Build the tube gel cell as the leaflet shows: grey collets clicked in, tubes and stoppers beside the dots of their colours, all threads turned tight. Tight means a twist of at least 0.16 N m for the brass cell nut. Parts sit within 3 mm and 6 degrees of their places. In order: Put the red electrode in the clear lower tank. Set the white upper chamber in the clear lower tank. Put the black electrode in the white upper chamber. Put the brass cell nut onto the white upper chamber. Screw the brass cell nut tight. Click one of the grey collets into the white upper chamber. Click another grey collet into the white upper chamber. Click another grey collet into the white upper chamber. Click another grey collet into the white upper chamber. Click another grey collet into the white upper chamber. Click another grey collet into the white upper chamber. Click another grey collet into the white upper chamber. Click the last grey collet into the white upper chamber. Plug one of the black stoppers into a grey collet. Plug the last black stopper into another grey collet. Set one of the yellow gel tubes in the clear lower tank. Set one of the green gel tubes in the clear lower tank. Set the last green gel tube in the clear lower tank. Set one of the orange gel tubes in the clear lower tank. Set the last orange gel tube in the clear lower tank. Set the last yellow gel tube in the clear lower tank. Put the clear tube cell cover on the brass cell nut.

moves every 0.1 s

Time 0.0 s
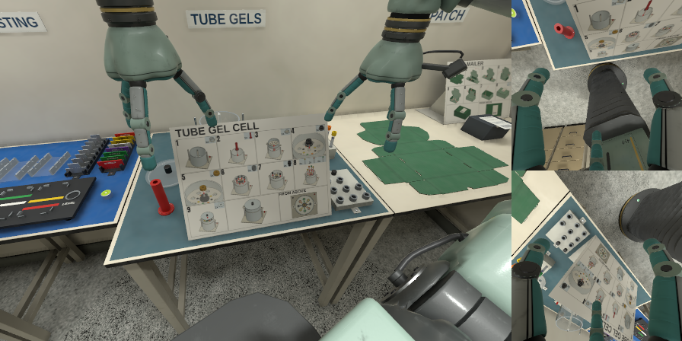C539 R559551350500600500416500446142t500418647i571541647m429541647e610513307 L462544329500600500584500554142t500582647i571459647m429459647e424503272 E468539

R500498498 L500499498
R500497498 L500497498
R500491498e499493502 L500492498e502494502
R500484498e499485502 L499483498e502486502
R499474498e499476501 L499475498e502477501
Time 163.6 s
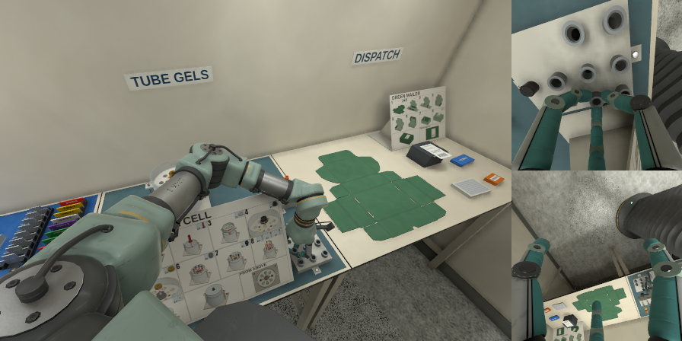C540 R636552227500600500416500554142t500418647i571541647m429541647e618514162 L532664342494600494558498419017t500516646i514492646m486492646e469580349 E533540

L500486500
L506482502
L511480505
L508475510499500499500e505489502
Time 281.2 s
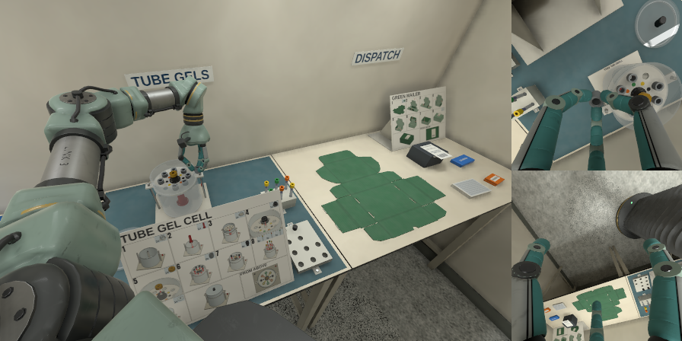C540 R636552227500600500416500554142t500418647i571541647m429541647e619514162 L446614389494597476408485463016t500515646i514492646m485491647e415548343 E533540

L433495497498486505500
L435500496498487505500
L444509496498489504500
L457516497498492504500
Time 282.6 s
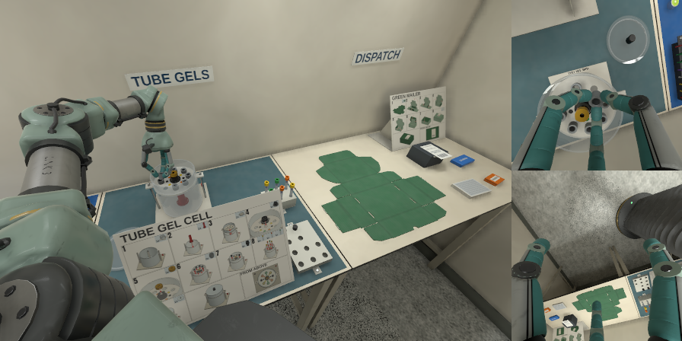C540 R636552227500600500416500554142t500418647i571541647m429541647e619514162 L418620388493595471419477446016t500515646i514491646m485491646e407552338 E533540

L502498497
hold
L501498498
hold
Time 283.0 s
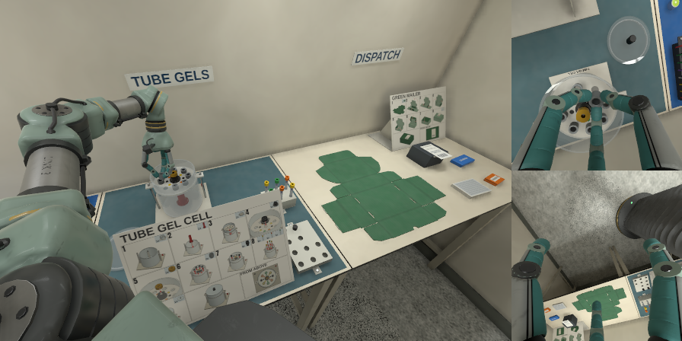C540 R636552227500600500416500554142t500418647i571541647m429541647e619514162 L418620388493595471419477446016t500515646i514491646m485491646e406551337 E533540

hold
L500504499
L499510498
L498518498
L498523498t500493497m512506493
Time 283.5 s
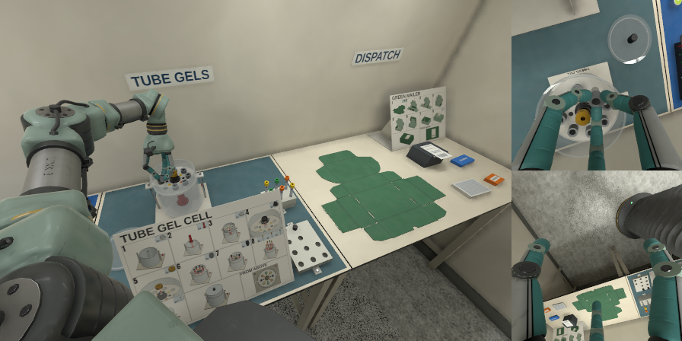C540 R636552227500600500416500554142t500418647i571541647m429541647e619514162 L418624388493595471419477446016t500515646i514491646m485491646e406553338 E533540

L498522498
L500518498
L500512499
L500508500
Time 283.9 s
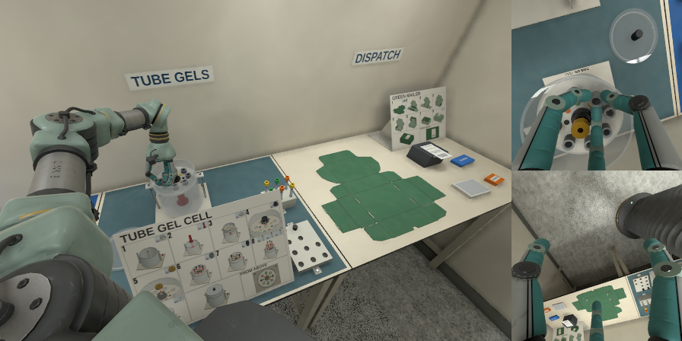C540 R636552227500600500416500554142t500418647i571541647m429541647e619514162 L418631388493595471419477446016t500515646i514492646m486491646e407556338 E533540

L500504500
L500502501
L500502500
L500502499
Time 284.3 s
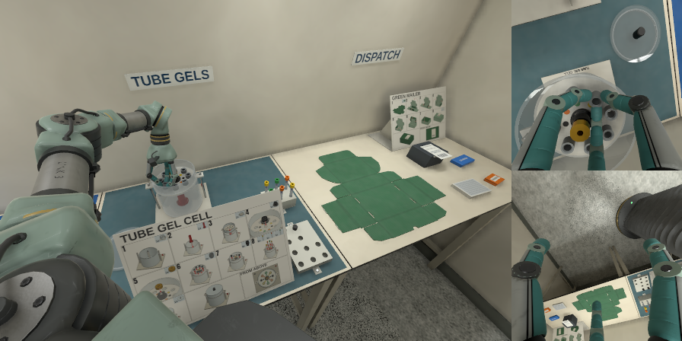C540 R636552227500600500416500554142t500418647i571541647m429541647e619514162 L418633388493595471419477446016t500515646i514492646m486491646e408557339 E533540

hold
hold
hold
Lt500496498i494503497m506503497
Lt500499500i499500500m501500500
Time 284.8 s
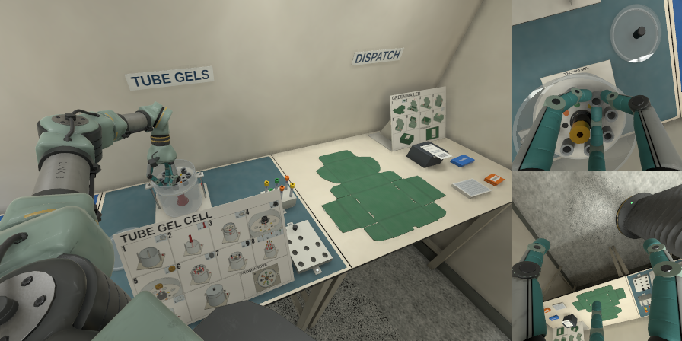C540 R636552227500600500416500554142t500418647i571541647m429541647e619514162 L418633388493595471419477446016t500515646i514492646m486491646e408557339 E533540

Lt500501500i501499500m499499500
Lt500503500i502499500m498499500
Lt500504500i503498500m497498500
Li503498500m497498500
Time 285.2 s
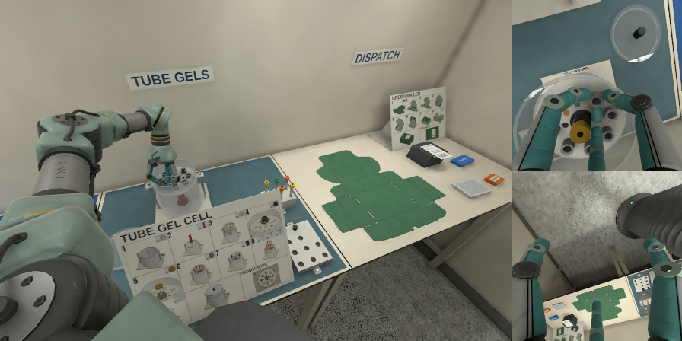C540 R636552227500600500416500554142t500418647i571541647m429541647e619514162 L418633388493595471419477446021t500518646i516491646m483490646e408557339 E533540

Lt500503500i503497500
Lt500503500i504497500
Lt500504500i504496501m498499500
Lm498499500
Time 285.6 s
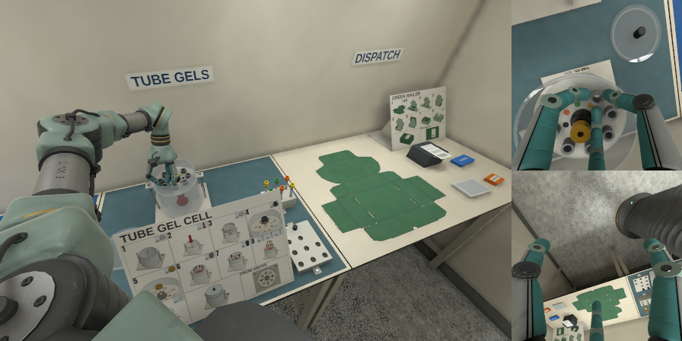C540 R636552227500600500416500554142t500418647i571541647m429541647e619514162 L418633388493595471419477446024t500519646i518491645m482489646e408557339 E533540

Li503496501
Lt500503501i503495501
Li503495502m500500501
hold
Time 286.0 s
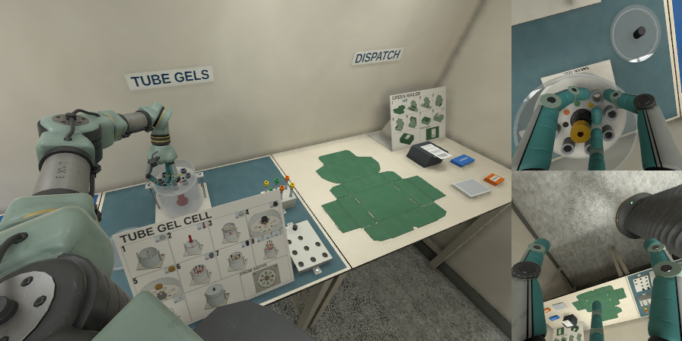C540 R636552227500600500416500554142t500418647i571541647m429541647e619514162 L418633388492595471419477446026t500520646i518491645m481489646e408557339 E533540

Lt500502501i501497501
Lt500497499i496501498m504502498
L500498498t500495498i492503497m507504497
L500497498t500496499i495502498m504503498
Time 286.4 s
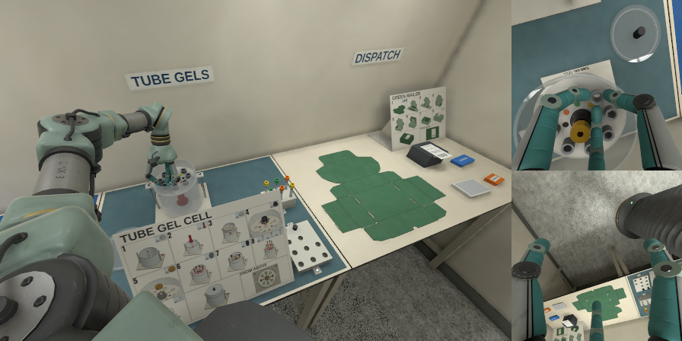C540 R636552227500600500416500554142t500418647i571541647m429541647e619514162 L418633388492595471419477446021t500519645i516491645m484491645e408557339 E533540

L500493499t500501500i501499501m497499501
L500490499t500501501i503500502
L500489499
Lt500501500i501500500
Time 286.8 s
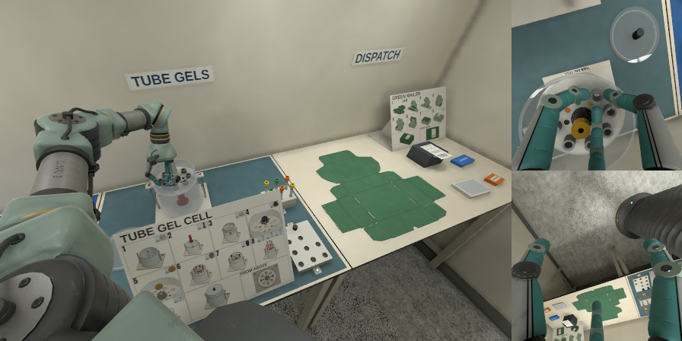C540 R636552227500600500416500554142t500418647i571541647m429541647e619514162 L418631388493595471419477446024t500520646i518490646m482490645e408556339 E533540

Lt500503500i501499500m499499501
L499498498m499499501
hold
hold
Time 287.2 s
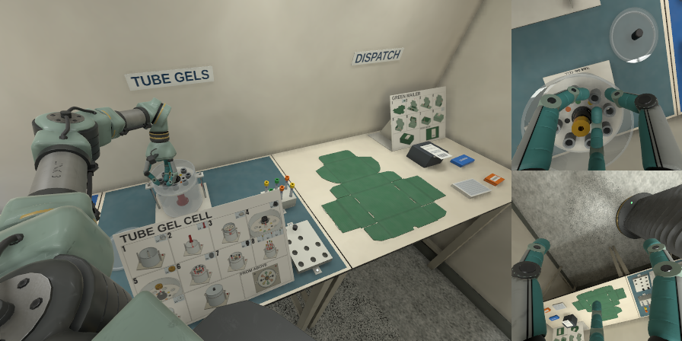C540 R636552227500600500416500554142t500418647i571541647m429541647e619514162 L418630388493595471419477446028t500523646i519489646m481489646e408556338 E533540

hold
L500492498t500501500i502499500m499499500
L500487497501501500500t500505500i505497500m495497500
L498483492505505498500i505497500
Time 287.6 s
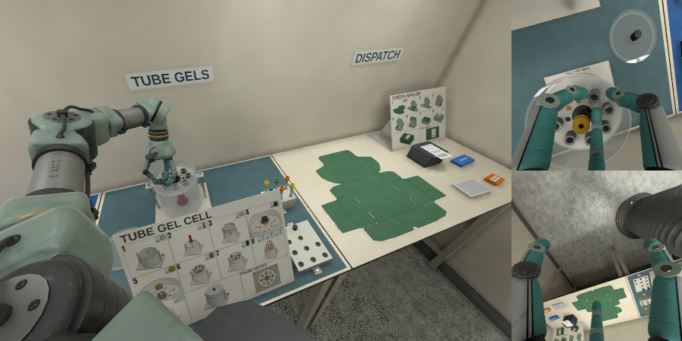C540 R636552227500600500416500554142t500418647i571541647m429541647e619514162 L418628388493595471419478446031t500524646i520488646m480488646e407555338 E533540

L497484486510509495500
L496488480514513493500
L495493477516514493500t500506500i504497500m496498500
L495498478516514494500i505497500m495497500
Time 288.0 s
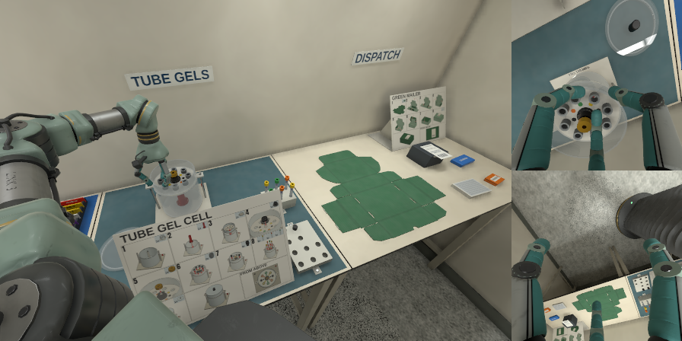C540 R636551227500600500416500554142t500418647i571541647m429541647e619514162 L416625382496599488410491456043t500530646i525485646m475485646e393554327 E533540

L497501481514513495500t500505500
L499505487510509496500
L500508493
L500507497502502499500
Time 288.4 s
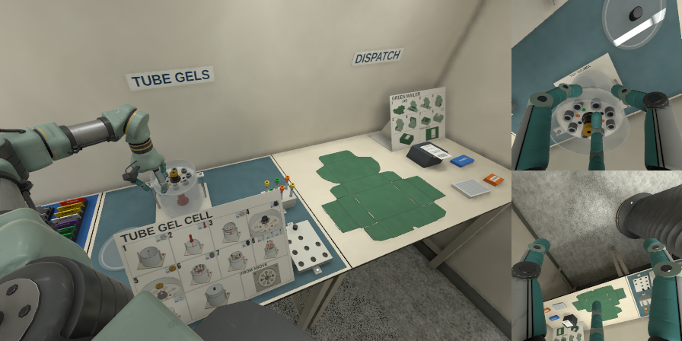C540 R636552227500600500416500554142t500418647i571541647m429541647e619514163 L416627379500600500406500465050t500533646i529483646m471483646e385556318 E533540

hold
hold
hold
hold
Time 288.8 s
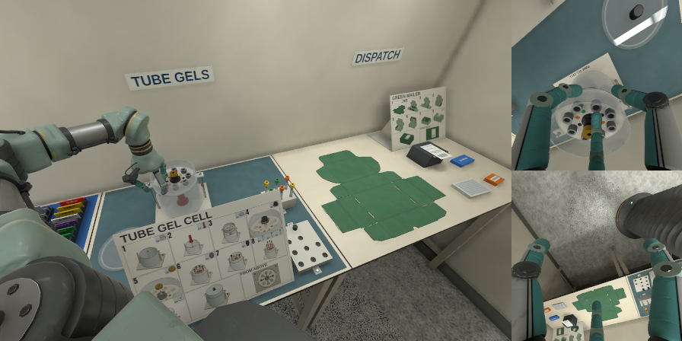C540 R636551227500600500416500554142t500418647i571541647m429541647e619514162 L416627379500600500406500466050t500533646i529483646m471483646e384557317 E533540

L499501497
L499504497
L499506497
L499505497
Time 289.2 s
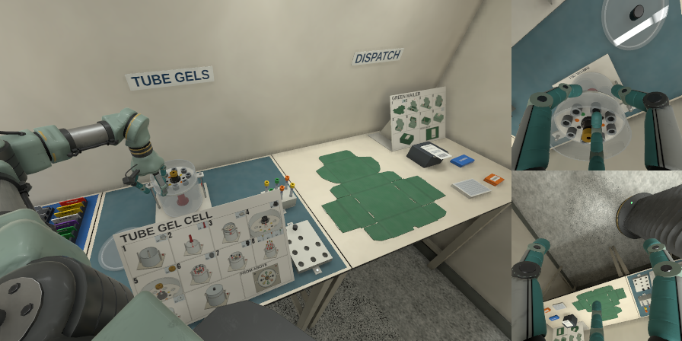C540 R636552227500600500416500554142t500418647i571541647m429541647e619514162 L416629378500600500406500466050t500533646i529483646m471483646e384557317 E533540

L498504496
L497502494
L497499494
L497496495
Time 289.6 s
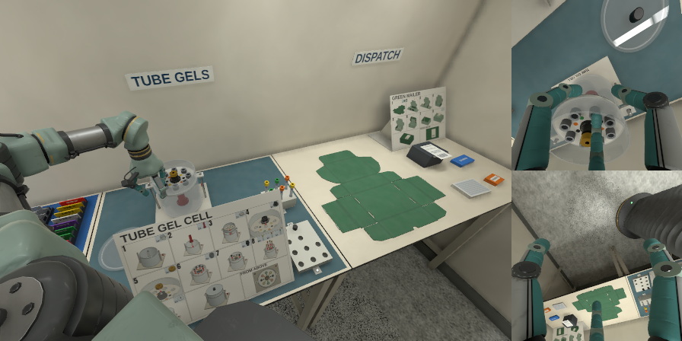C540 R636552227500600500416500554142t500418647i571541647m429541647e619514162 L415630377500600500406500466050t500533646i529483646m471483646e384557316 E533540

L498491497
L499487498
L500488499
hold
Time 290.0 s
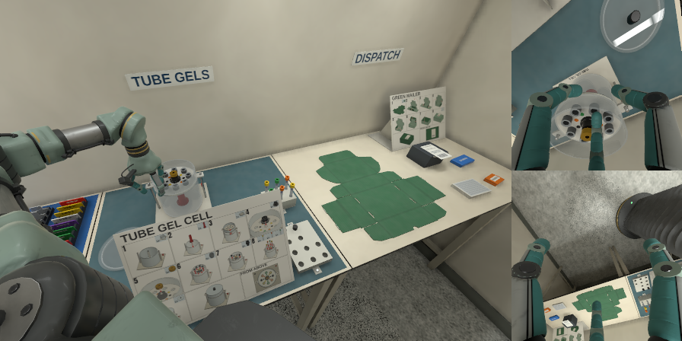C540 R636552227500600500416500554142t500418647i571541647m429541647e619514162 L414627377500600500406500466050t500533646i529483646m471483646e383557315 E533540

hold
hold
L500496499t500497500i498501500m502501500
L500493499t500494499i492504498m508505498
L501491501499498500500t500498500i498501500m502501500
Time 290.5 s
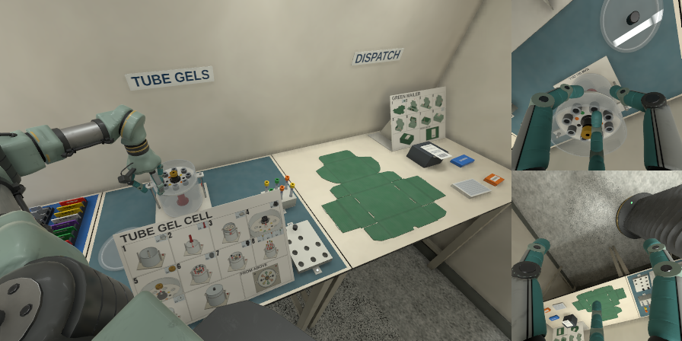C540 R636552227500600500416500554142t500418647i571541647m429541647e619514162 L415626377500600500406500466042t500530646i525485646m475486646e383557315 E533540

L502491503499497501500t500492501i493504501m508504501
L502493505498496501500t500490501i492505501m508505501
L502494506498495502500t500495499i496503499m504503499
L502495507497495501500t500485493i480512490m519512490
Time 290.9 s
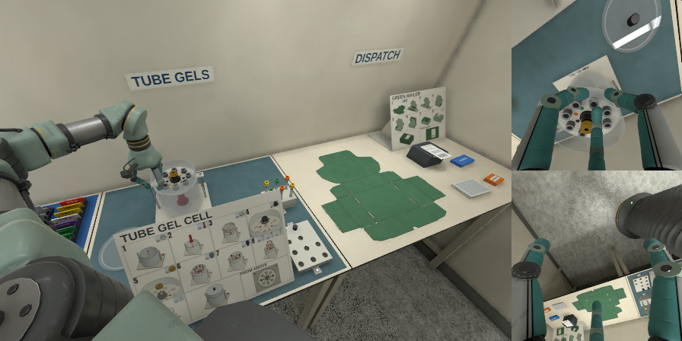C540 R636552227500600500416500554142t500418647i571541647m429541647e619514162 L415624379498600498408498461026t500522646i518489646m482490646e385556317 E533540

L503495507497495502500t500497500i498501500m502501500
L502496507497495502500t500492498i490505496m510505496
L502496507498494502500t500505504i505497505m495497505
L502498506498494502500t500499502i501499503m499499503
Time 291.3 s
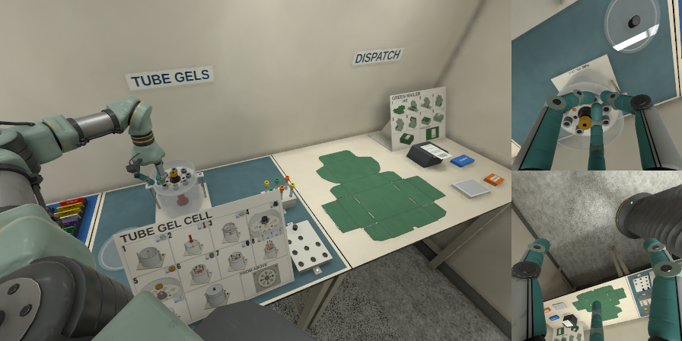C540 R636552227500600500416500554142t500418647i571541647m429541647e619514162 L416623381497600494411494455013t500516645i512493645m488493645e388555321 E533540

L503499507498494502500i502499503m499499503
L503501507497495502500t500496501i498502501m503502501
L502501507497495501500t500495500i496502500m504502500
L502502506497495501500t500495500i496502500m504503500
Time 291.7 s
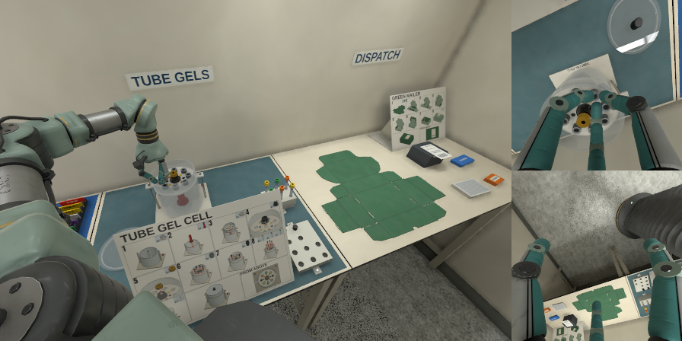C540 R636552227500600500416500554142t500418647i571541647m429541647e619514162 L417623384495599490414491450008t500512647i511494647m490494647e392555325 E533540

L502502506498495502500t500494500i495503500m505503500
Re501499503 L502503506498495502500t500495500i496503500e513496512
L502503506498495502500t500495500i496503500m505503500
L502504506499496502500t500495497i494504496m507504496
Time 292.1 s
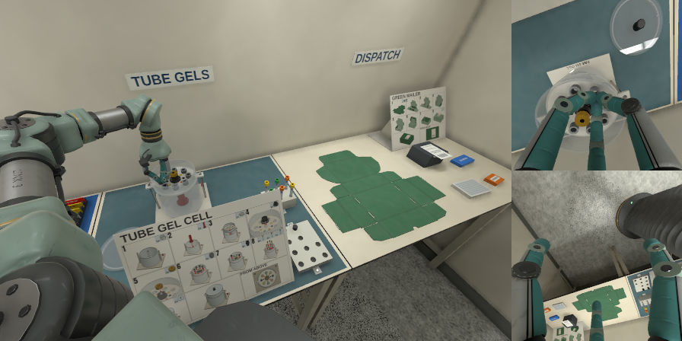C540 R636551227500600500416500554142t500418647i571541647m429541647e619514162 L417625386494599487417488445000t500508648i507496648m493496648e395554329 E533540

L502507504499497502500t500495498i494503497m506504497
L501512502499498501500i494503497m506504497
L500516500t500495498
L500518499
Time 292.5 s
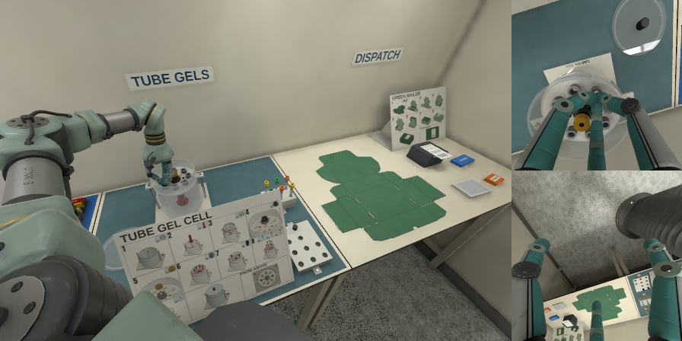C540 R636552227500600500416500554142t500418647i571541647m429541647e619514162 L418629388493599486419486443000t500507647i507496647m494496648e398555331 E533540

L500518498
L499517498m505503497
L498519497
L497520497t500483490i481509488m518508488
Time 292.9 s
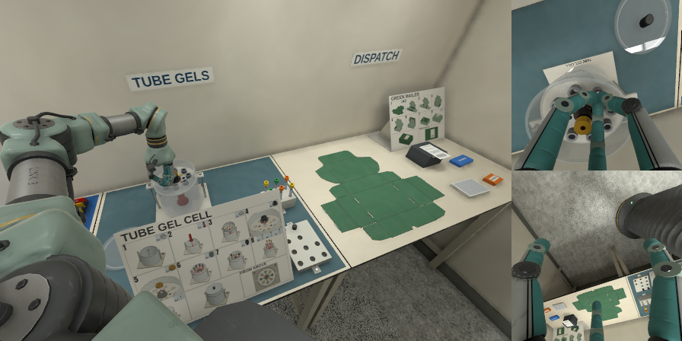C540 R636552228499600500416499554142t500418647i571541647m429541647e618514164 L418631390493599488419487443000t500509647i507498646m494499646e398556334 E533540

Lt500472482i470515475m530515475
Lt500467476i465518466m536518465
Li466518467m535517466
Lt500468477i466517468m535518467
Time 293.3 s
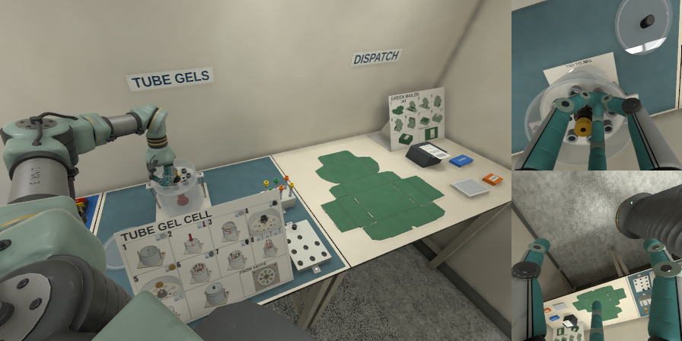C540 R636552228499600500416499554142t500418647i571541647m429541647e618514165 L418631390494599487419487443000t500507647i505500644m495500644e399556334 E533540

L496516498
L496511498
L496503498
L496488498
L497471498
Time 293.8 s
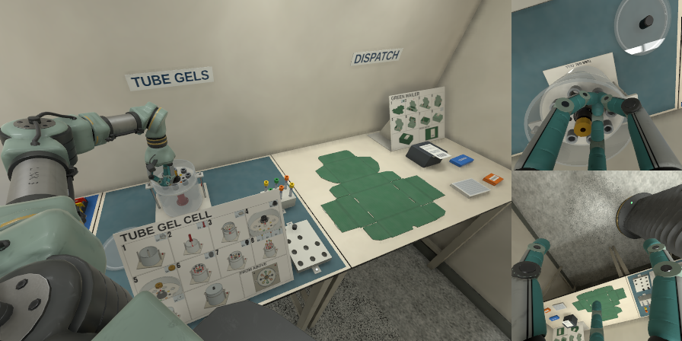C540 R636552228500600500416500554142t500418647i571541647m429541647e619514164 L418631389493599486419486443000t500507647i505499645m495499645e398556333 E533540

L498458499
L499455497i466519467
L500464496
L501475497
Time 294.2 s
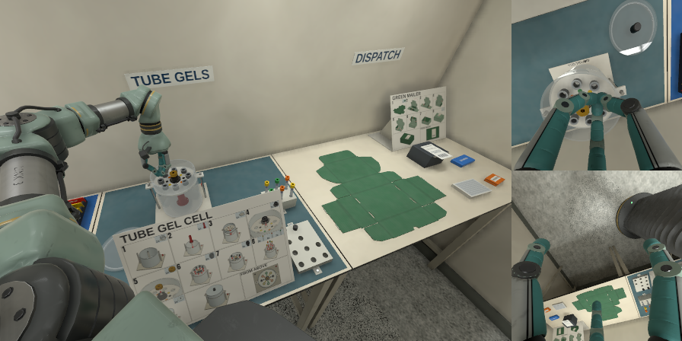C540 R636551227500600500416500554142t500418647i571541647m429541647e619514162 L418618387493599486419486443000t500506646i505498645m495498646e397552330 E533540

L501487499
hold
Lt500470477i467519467m535519466
Lt500475482i472516474m530515473
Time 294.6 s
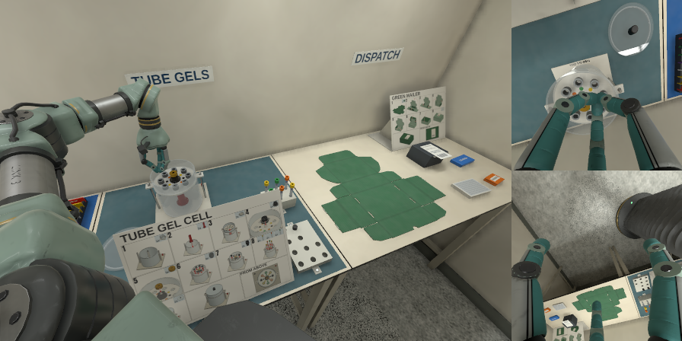C540 R636552227500600500416500554142t500418647i571541647m429541647e619514162 L418615388493599486419486443000t500506646i505498645m495498646e397551330 E533540

Lt500481487i479513482m523511481
Lt500488492i486509490m516507489
Lt500494496i494504496m508502496
L500498498t500498498i499501499m503499499
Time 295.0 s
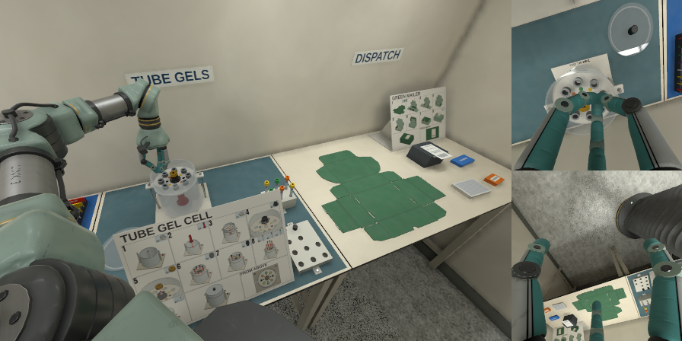C540 R636551227500600500416500554142t500418647i571541647m429541647e619514162 L418615388493599486419486443000t500508647i506498645m495498646e397551330 E533540

Lm503499499
Lt500497498
Li498502498
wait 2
B503497500
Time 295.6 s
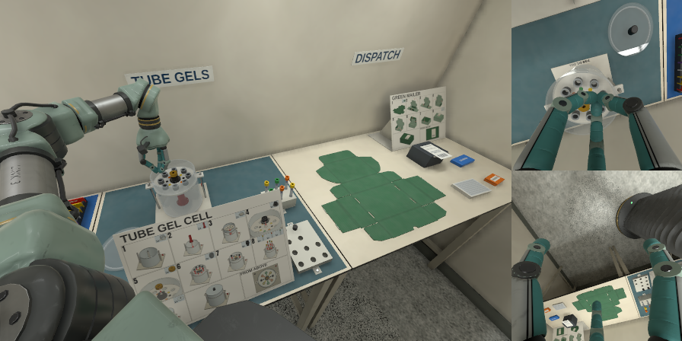C540 R636551227500600500416500554142t500418647i571541647m429541647e619514162 L418615387493599486419486443000t500509646i508497645m494496646e397551330 E533540

B513489501
Lt500498500i501500501m500499501 B525479501
B533472502
Li500500501 B532472501
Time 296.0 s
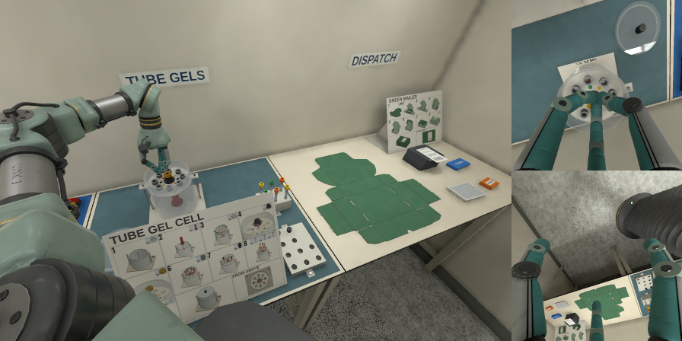C540 R637551227500600500416500554142t500418647i571541647m429541647e623514163 L420615388494599486419487443001t500509647i508497646m493495647e401551331 E533540

Li499501500 B525479501
Lm502500499 B512490500
Lt500496497i496503497m506503496
Lt500492495i491506493m511506492
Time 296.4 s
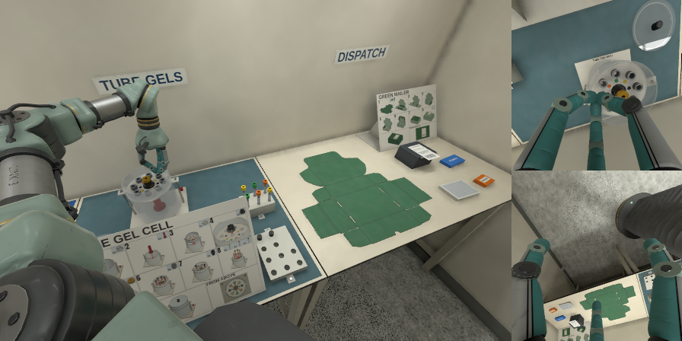C540 R634553226498600500416499554142t500418647i571541647m429541647e613514160 L415614386492599485419485444000t500508647i508497646m494495647e390551327 E533540

Lt500498498i498502498m503502498
hold
hold
hold
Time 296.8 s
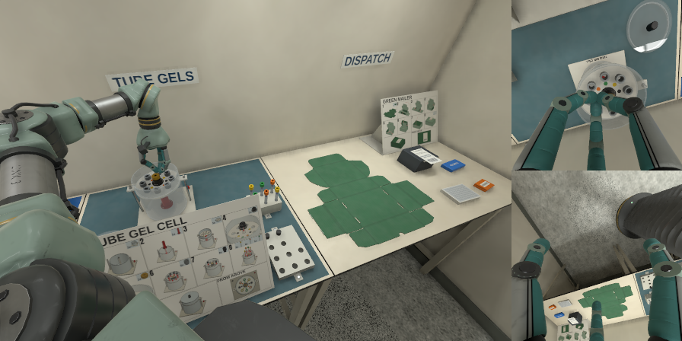C540 R637551228500600500416500554142t500418647i571541647m429541647e622514163 L419615388494599486419487443000t500508646i508497645m495496646e400551331 E533540

hold
Lt500497499
Lm503501499
hold
